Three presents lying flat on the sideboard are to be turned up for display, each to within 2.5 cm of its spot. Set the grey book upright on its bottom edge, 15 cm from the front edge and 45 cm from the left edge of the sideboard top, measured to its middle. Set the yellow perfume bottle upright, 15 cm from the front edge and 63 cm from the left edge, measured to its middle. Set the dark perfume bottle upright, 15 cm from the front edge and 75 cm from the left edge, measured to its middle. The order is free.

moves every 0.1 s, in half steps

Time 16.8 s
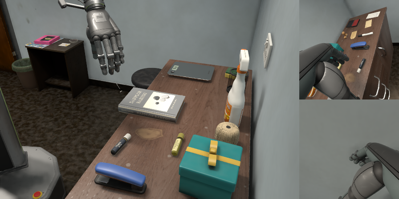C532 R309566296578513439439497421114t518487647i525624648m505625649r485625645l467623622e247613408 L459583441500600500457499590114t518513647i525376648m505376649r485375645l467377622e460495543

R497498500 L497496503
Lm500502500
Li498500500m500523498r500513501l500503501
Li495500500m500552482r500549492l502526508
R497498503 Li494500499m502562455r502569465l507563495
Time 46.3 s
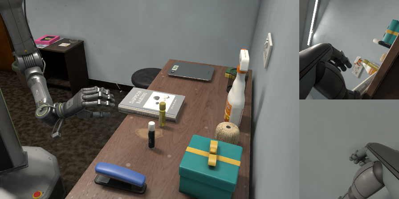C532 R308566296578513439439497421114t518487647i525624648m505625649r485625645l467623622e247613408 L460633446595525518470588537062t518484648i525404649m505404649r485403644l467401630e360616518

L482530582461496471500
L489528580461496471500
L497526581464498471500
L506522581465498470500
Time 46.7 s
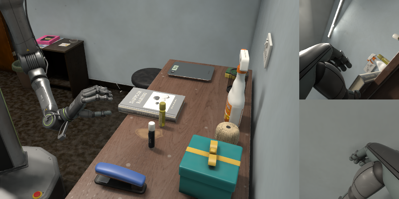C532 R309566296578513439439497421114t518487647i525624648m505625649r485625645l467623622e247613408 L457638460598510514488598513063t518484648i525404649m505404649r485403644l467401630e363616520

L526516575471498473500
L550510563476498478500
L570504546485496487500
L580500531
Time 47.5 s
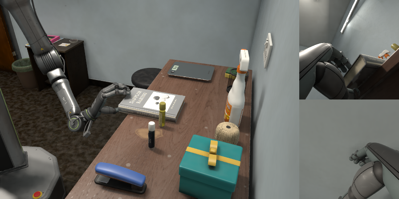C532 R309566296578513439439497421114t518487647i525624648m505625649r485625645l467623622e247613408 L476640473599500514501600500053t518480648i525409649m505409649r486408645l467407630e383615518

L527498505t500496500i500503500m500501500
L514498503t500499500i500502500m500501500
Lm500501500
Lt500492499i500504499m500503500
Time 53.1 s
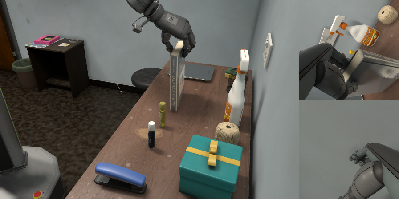C532 R309566297578513439439497421114t518487647i525624648m505625649r485625645l467623622e247613408 L526588474516588544406500534025t521465648i526422650m505422649r486423644l467425630e461531540

L494510506
hold
hold
Lt500456480m500513496r500506498
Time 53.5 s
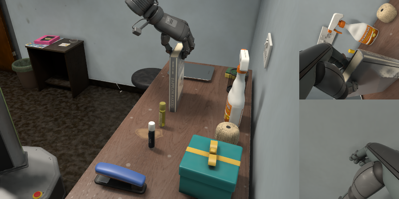C532 R309566296578514439439497421114t518487647i525624648m505625649r485625645l467623622e247613408 L526590475516588544406500534025t520465648i526422650m505422649r486423644l467425630e460532540

hold
hold
L496500501t499474491i499515495m500507497r500503499
L496502501t500498500i500501500m500501500r500501500
Lt501500500i500499500m500499500r500499500l500499500
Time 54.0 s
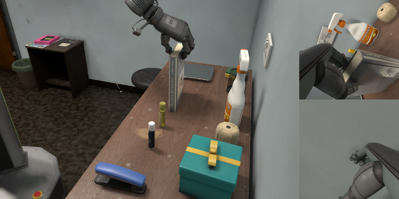C532 R309566297578513439439497421114t518487647i525624648m505625649r485625645l467623622e247613408 L526590475516588544406500534027t520466648i526421650m505422649r485423645l467425630e460532540

L496502499t501500500
Li500499500m500499500r500499500l500498500
L497500500t501500500i500499500m500499500r500499500l500498500
Lt501503499i500496499m501495499r500495500l500495500
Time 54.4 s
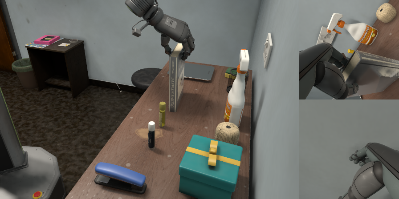C532 R309566296578514439439497421114t518487647i525624648m505625649r485625645l467623622e247613408 L526590474516588544406500534031t520468648i526418650m505419650r485421645l467423630e460533540

Lt499509499i500493499m500491499r500492500l500489500
Lt498510500i499491500m500490500r500490500l500487500
L497494503t498510500i499489499m500490500r500490500l500487500
L497482503t499508500i499492500m500493500r500492500l500490500
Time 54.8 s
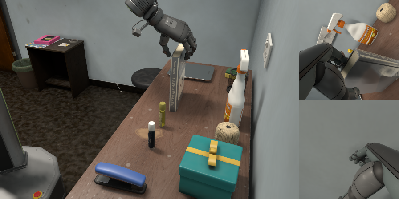C532 R309566297578513439439497421114t518487647i525624648m505625649r485625645l467623622e247613408 L526590475516588544406500534055t519479648i525406649m505407649r485408645l467407630e460533540

L497464500t499505500i500497500
L493434496i500501500m499500500
L483412491i500502500m500501500
L456404481m500501500
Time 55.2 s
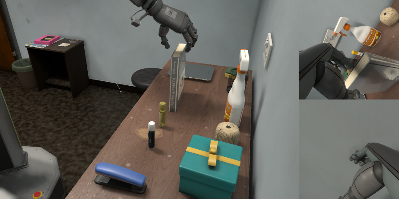C532 R309566297578513439439497421114t518487647i525624648m505625649r485625645l467623622e247613408 L525580473516588544406501534060t518483648i525406649m505406649r485405645l467403630e462524540

L430410473
L413426470
L416442473
L432460479
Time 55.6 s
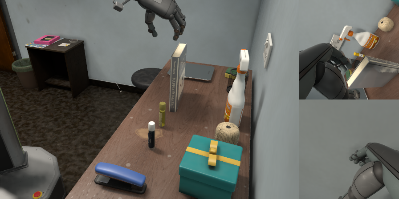C532 R309566296578513439439497421114t518487647i525624648m505625649r485625645l467623622e247613408 L512568468517588544406501534059t518483648i525406649m505406649r485405645l467403630e463511539

L449472485
L470482492
L484490498
hold
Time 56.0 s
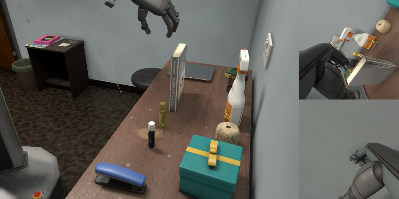C532 R309566296578513439439497421114t518487647i525624648m505625649r485625645l467623622e247613408 L507566467516588544406501534059t518483648i525406649m505406649r485405645l467403630e463510538

hold
hold
hold
hold
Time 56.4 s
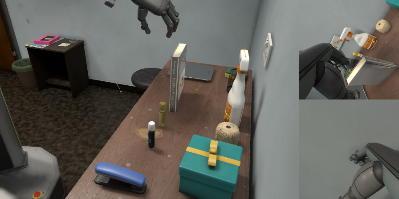C532 R309566297578513439439497421114t518487647i525624648m505625649r485625645l467623622e247613408 L507566467516588544406500534059t518483648i525406649m505406649r485405645l467403630e463510538

L496496501
hold
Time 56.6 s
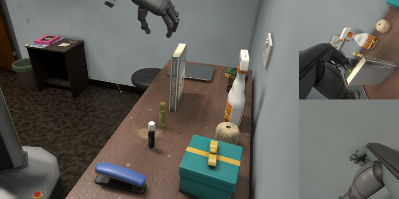C532 R309566297578513439439497421114t518487647i525624648m505625649r485625645l467623622e247613408 L507566467516588544406500534059t518483648i525406649m505406649r485405645l467403630e463510538

hold
hold
hold
hold
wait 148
done
